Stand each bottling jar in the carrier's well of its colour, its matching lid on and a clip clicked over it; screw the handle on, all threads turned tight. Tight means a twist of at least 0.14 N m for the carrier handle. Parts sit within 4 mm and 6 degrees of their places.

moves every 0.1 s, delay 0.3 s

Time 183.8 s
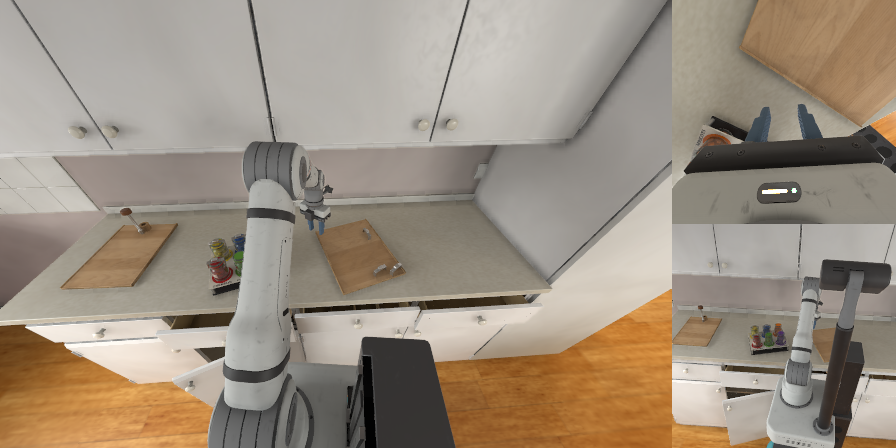C541 R485659419500600499582500443039e477552340 E413541

R548513518500516499500
R548513518500516500500
R549512518500515500500
R548512519501515499500
R543512519501515499500
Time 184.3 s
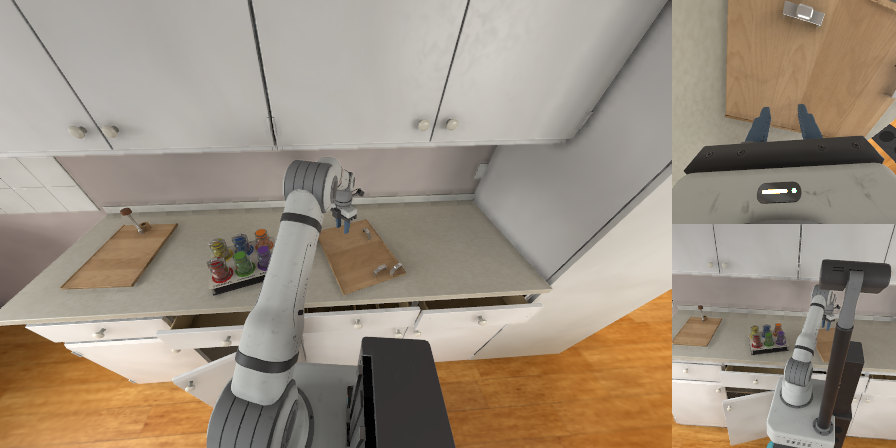C541 R512666429499600499561500421039e491566348 E413541

R538511517500513499500
R528509512500509500500
R516506508501505500500
R507501504501502499500
R501500501500501499500
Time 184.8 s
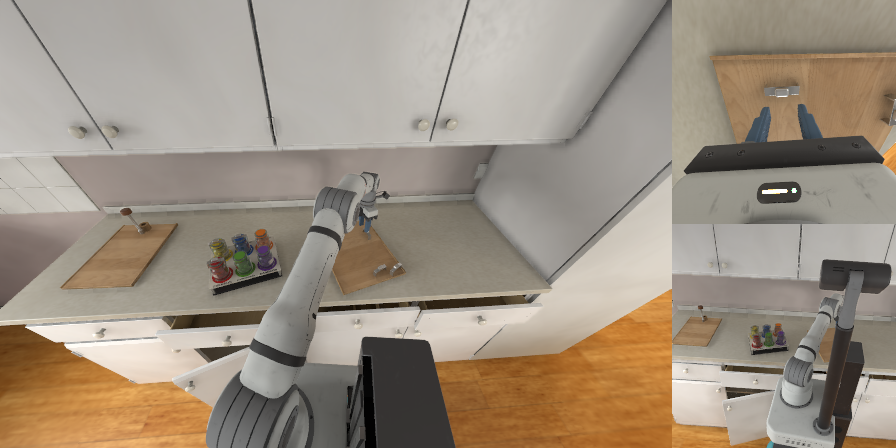C541 R535672438499600500539500408039e503586355 E413541

hold
hold
R500506500
R500513501500499500500
R499515501
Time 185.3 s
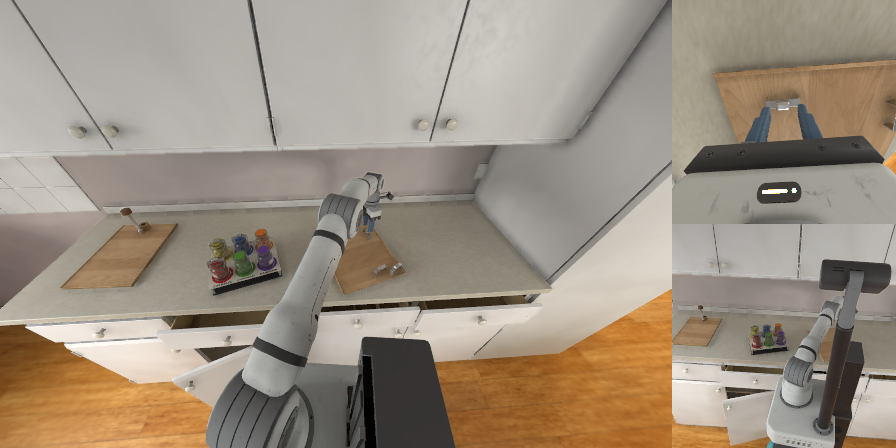C541 R536673439500600500537500407039e504588355 E413541

R499512500
R499507500
hold
hold
R500499500500500500474
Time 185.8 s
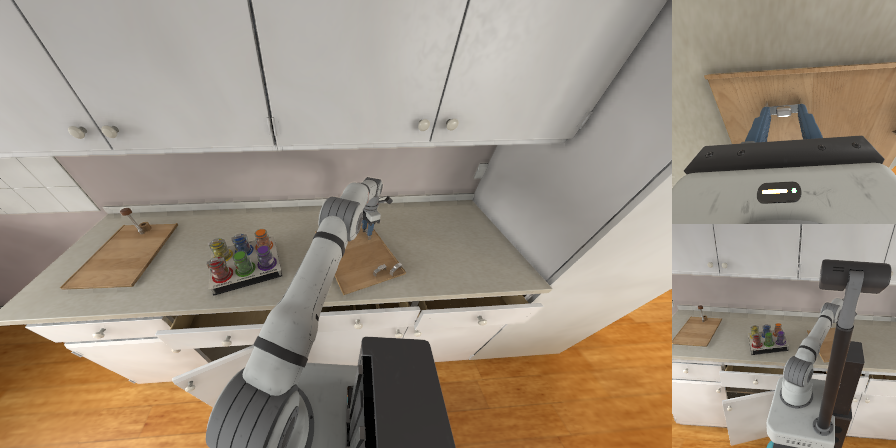C541 R536679439500600500538500408039e504592356 E413541

hold
R500500500
hold
hold
hold
hold
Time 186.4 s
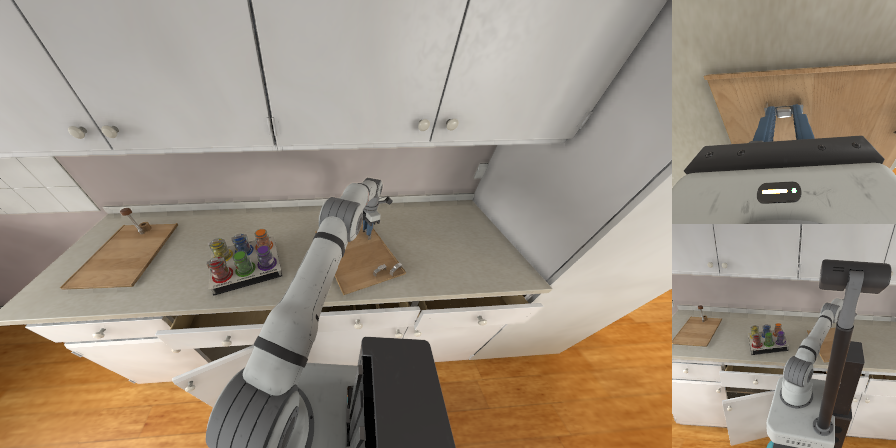C541 R536679439500600500538500408022e504592356 E413541

hold
R500492500
R498482499500498500500
R491473494500493500500
R481471488500487500500
R469473482500484500500
R460478477500482500500
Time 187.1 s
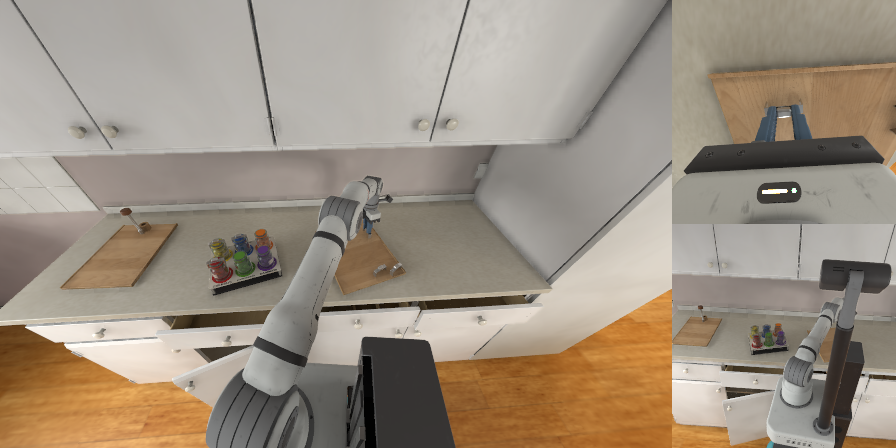C541 R535674439500600500541500409021e503586355 E413541

R455484474500482501500
R453488473499483501500
R452489474499484500500
R452489475499484500500
R452488476500484501500
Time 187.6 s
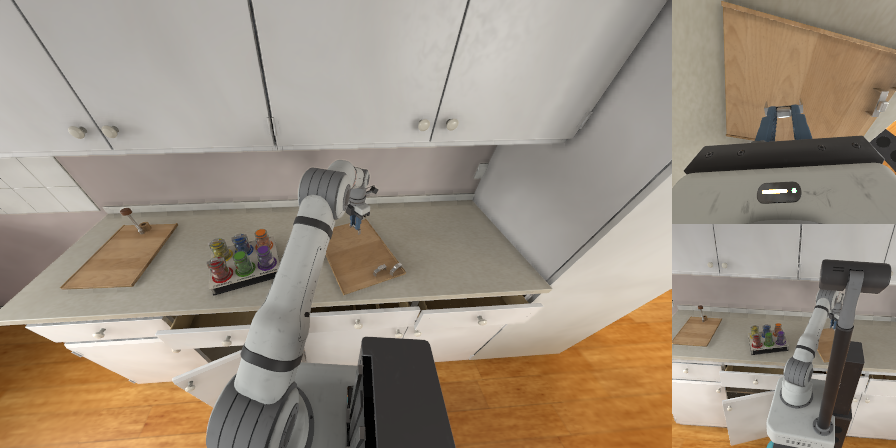C541 R513661426500600500569500428021e491561345 E413541

R452487477500484501500
R452486478499484500500
R452485479499484500500
R452484480500484500500
R452484481500484501500
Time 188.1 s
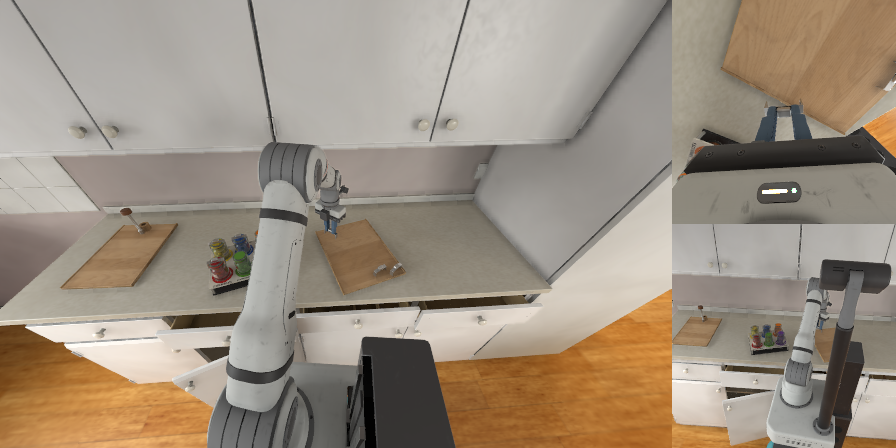C541 R489655414500600500586500449021e477546335 E413541

R451483481499484501500
R451484482499484500500
R450485482500483500500
R450487481500483501500
R450490481499484501500
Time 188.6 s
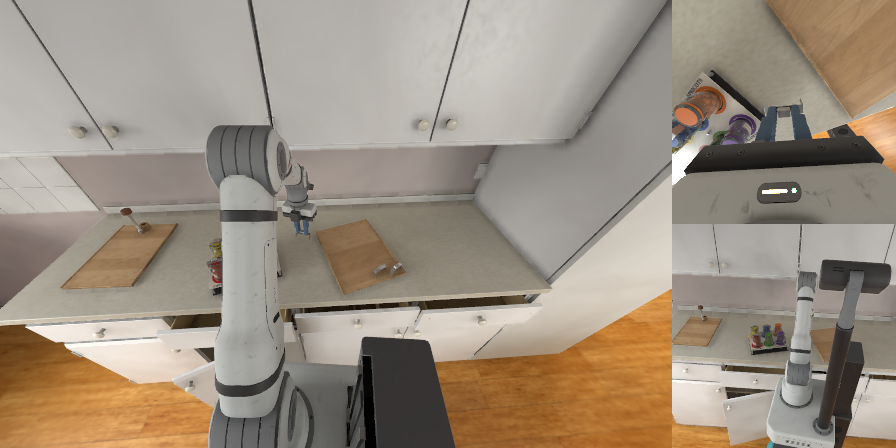C541 R463647403500600500598500478021e465537324 E413541

R450493481499484500500
R449497481500483500500
R449500481500483501500
R453502482500485501500
R459504484500487500500
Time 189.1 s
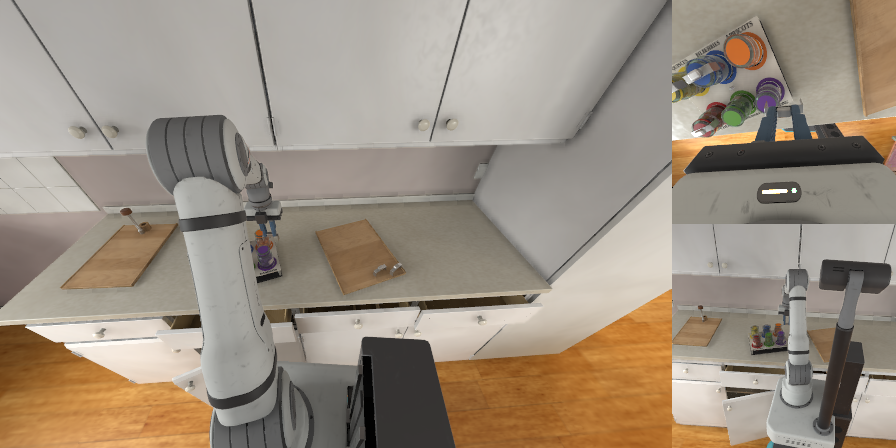C541 R435641392501600500600499509021e455533316 E413541

R470505489500490500500
R482504493500494501500
R492502497500497501500
hold
hold
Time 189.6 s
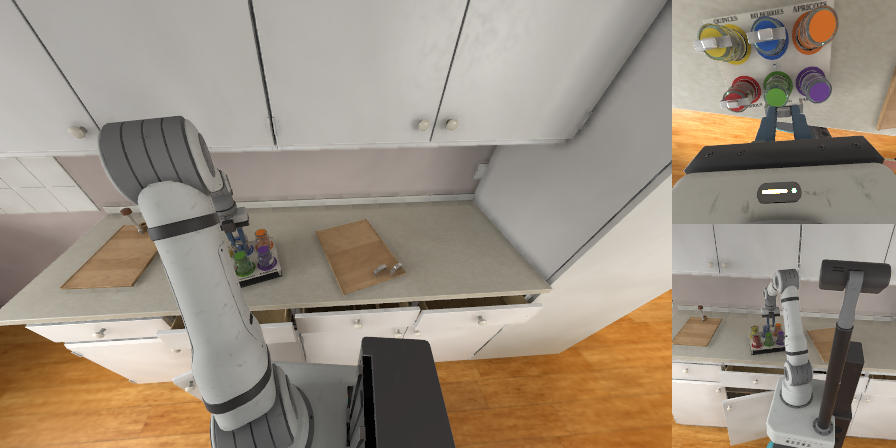C541 R413643384500600500594500534021e447534314 E413541

hold
hold
hold
R500507500
R500514500
R499519500
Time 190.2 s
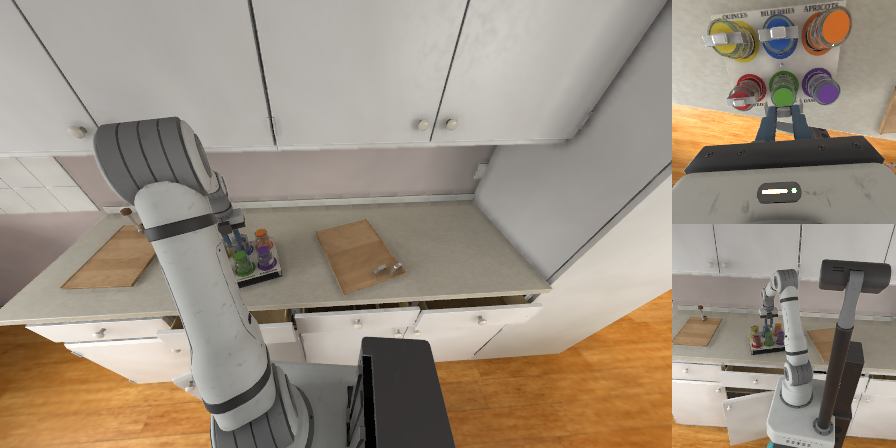C541 R412643384500600500594500535021e447534314 E413541

R499520500
R500520499
R500519499
R500516500
R500514500
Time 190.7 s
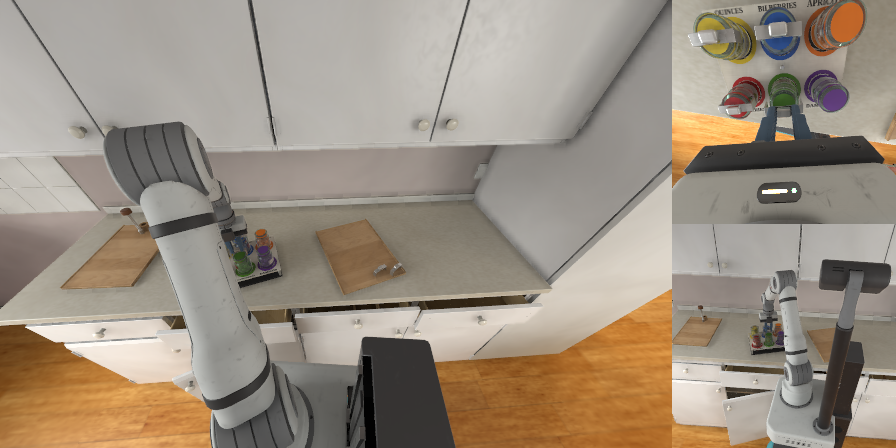C541 R412654384500600500594500535021e444537318 E413541

R500515500
R500518500
R501518500
R501517500
R501511500
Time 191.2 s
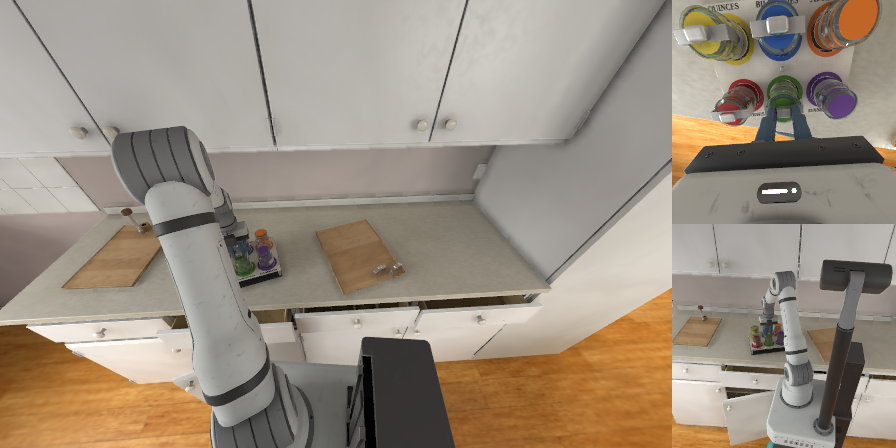C541 R412657385499600501594500535021e443538321 E413541

R501504500
R501497500
R501492500
R500491500
hold
hold
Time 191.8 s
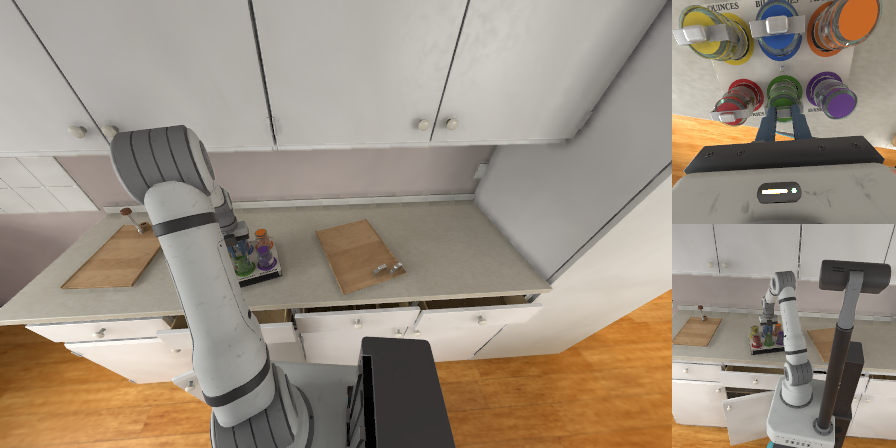C541 R413655383500600500594500535021e444537319 E413541

hold
hold
R500501500
R501503500
R501504500
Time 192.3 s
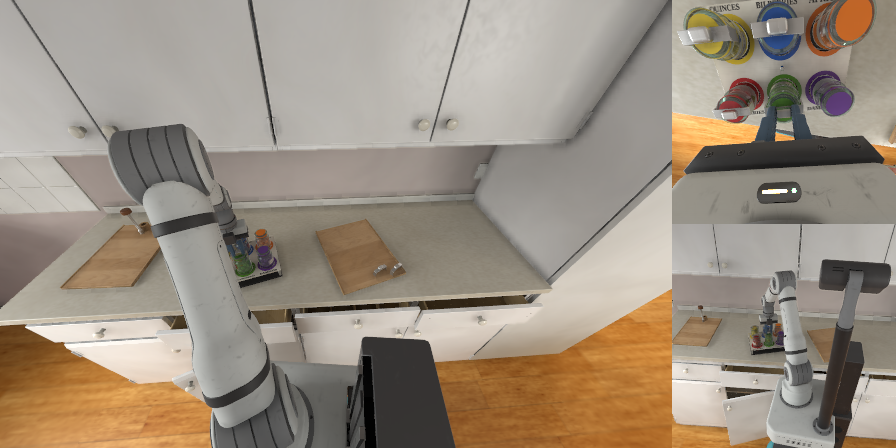C541 R412655384500600500594500535021e444537319 E413541

R501503500500500500515
hold
hold
hold
hold
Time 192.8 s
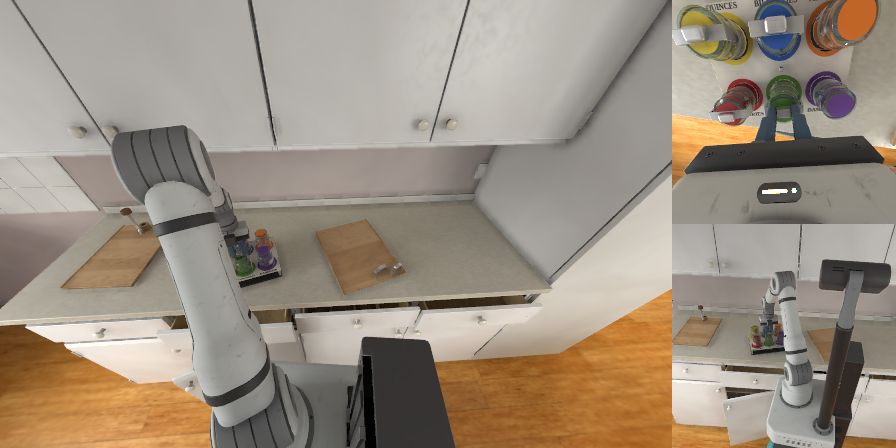C541 R413656384500600500594500535032e444538320 E413541

hold
R500492499
R501483500
R506473500500499500500
R514469500
R529475501499498500500
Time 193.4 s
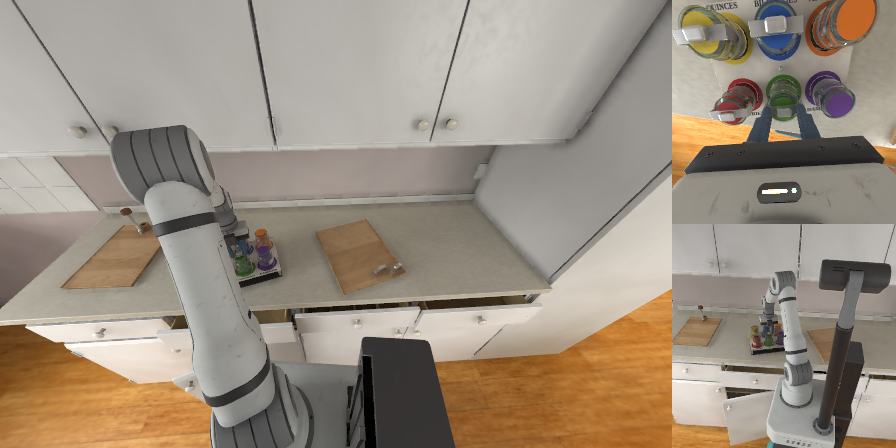C541 R413653384500600500594500535036e445537318 E413541

R544486501499496500503
R553496502500496500500
R555502501500497500500
R554506501500497500500
R554509502500497499500
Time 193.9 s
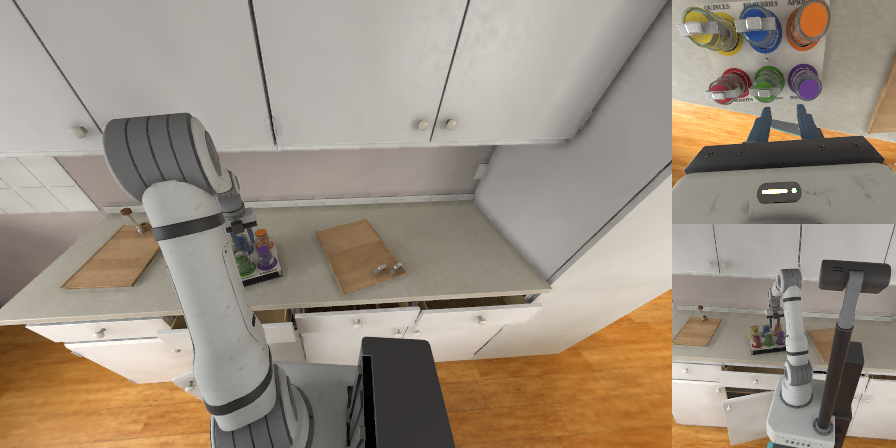C541 R431642384500600500592500539039e455531312 E413541

R554510501500497499500
R553511501
R553512501500498500500
R553513502500497500500
R553514502500497499500
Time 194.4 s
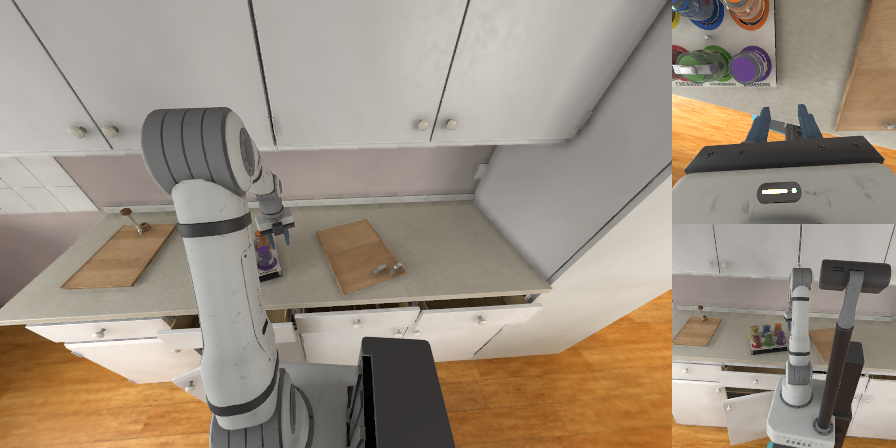C541 R457646385499600500590500544039e466530313 E413541

R553513502500497499500
R553513502
R553513501500498499500
R552514501500497499500
R552514501500497500500
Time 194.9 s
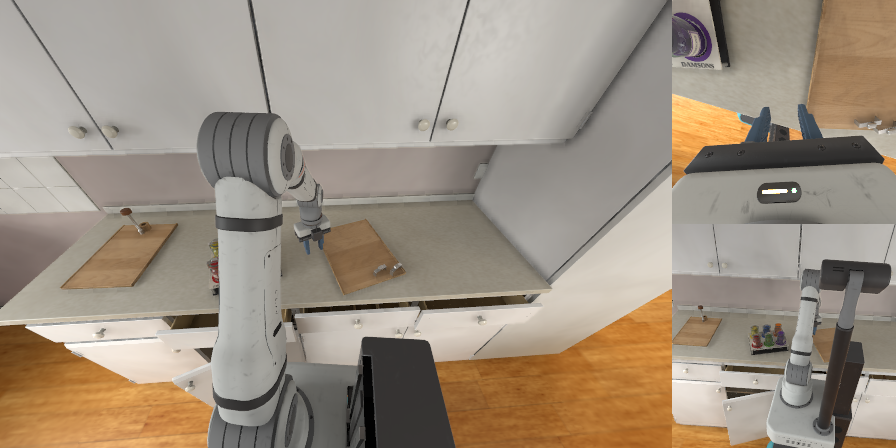C541 R487654386499600500588501548039e478534318 E413541

R553514501500497500500
R553514501
R552515500500498499500
R551516500500497499500
R547518500500497500500
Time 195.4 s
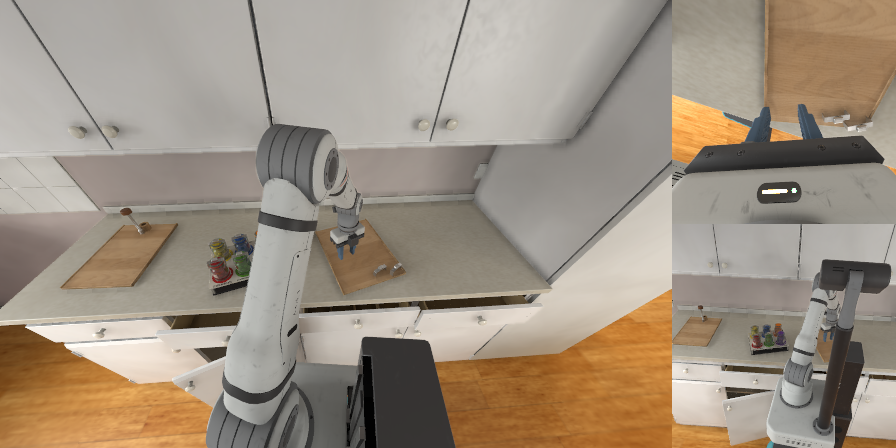C541 R518662387499600500585501553039e493540324 E413541

R540518500500498500500
R528515500
R517510499500499499500
R507504499
hold
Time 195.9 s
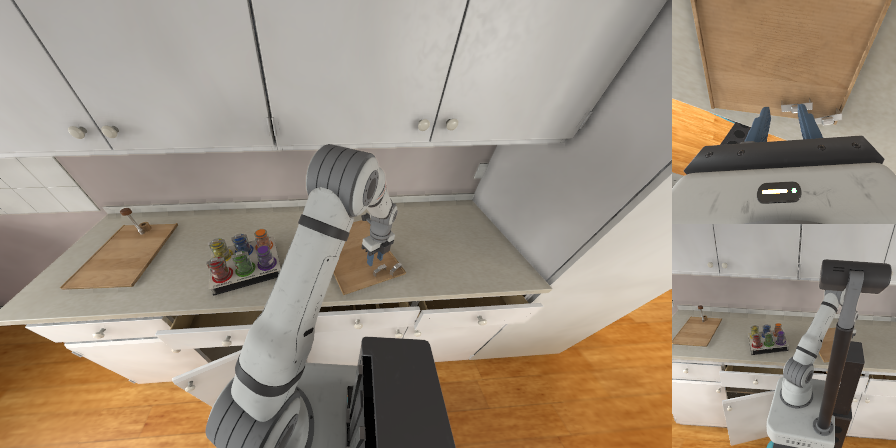C541 R540671387499600499583501556039e506550328 E413541

hold
hold
R500507500
R500513500
R500515500500499500500
